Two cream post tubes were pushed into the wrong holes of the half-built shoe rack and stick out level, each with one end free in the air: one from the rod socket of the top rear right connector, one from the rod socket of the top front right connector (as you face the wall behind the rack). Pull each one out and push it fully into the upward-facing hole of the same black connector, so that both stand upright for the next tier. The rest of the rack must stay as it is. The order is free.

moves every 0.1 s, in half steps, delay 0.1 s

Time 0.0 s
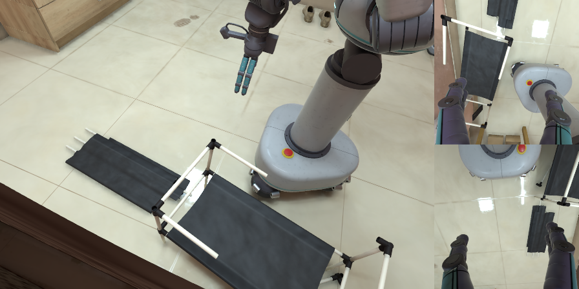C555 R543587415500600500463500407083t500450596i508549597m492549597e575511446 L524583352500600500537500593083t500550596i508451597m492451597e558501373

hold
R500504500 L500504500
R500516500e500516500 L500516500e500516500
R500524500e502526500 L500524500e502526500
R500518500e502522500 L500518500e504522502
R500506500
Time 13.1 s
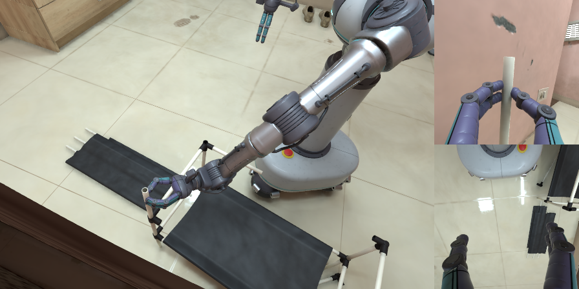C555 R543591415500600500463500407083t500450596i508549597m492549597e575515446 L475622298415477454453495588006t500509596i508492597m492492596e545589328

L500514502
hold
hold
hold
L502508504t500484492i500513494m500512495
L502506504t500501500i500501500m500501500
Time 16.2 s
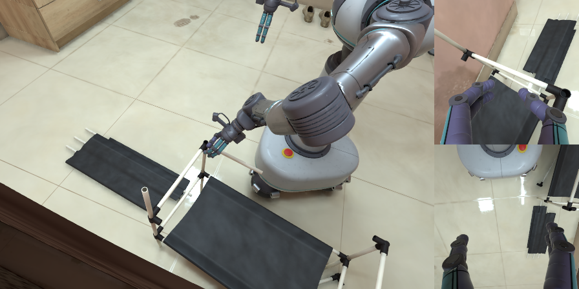C555 R543591415500600500463500407083t500450596i508549597m492549597e575515446 L508636340437574477507535593026t500519596i508481597m492481597e544566311

L518516537496508466500
L516518533496508466500
L514520531496510466500
L511520527496510466500
L509520525498508464500
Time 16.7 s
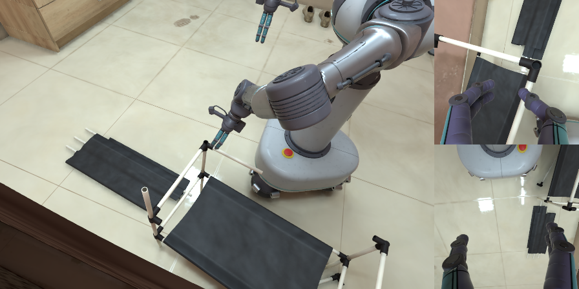C555 R543591415500600500463500407083t500450596i508549597m492549597e575515446 L513642351465591479530532590026t500519596i508481597m492481597e537566321

L509520521498508464500
L507520514496510466500
L504518508498508472500
L502514504499506480500
L502516502499504488500
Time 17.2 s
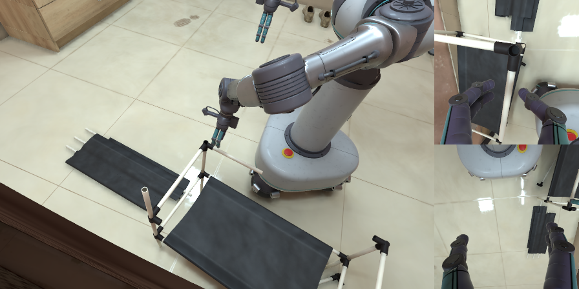C555 R543591415500600500463500407083t500450596i508549597m492549597e575515446 L515647355491597478544524586026t500519596i508481597m492481597e534567327

L502518500
hold
hold
L500500500
hold
L500502498t500499500i500502500m500501500
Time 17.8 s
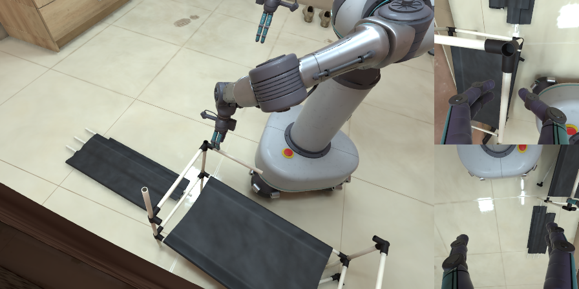C555 R543591415500600500463500407083t500450596i508549597m492549597e575515446 L515650355495597477547522586026t500519596i508481597m492481597e533569330

L500512496t500497500i500503500m500503500
L500522494t500488497i500509498m500509498e504518504
L500526494t500498500i500502500m500502500e504522506
L500524494t500495499i500505499m500504499e502518508
L500516496t500504502i500498501m500499501e502510504
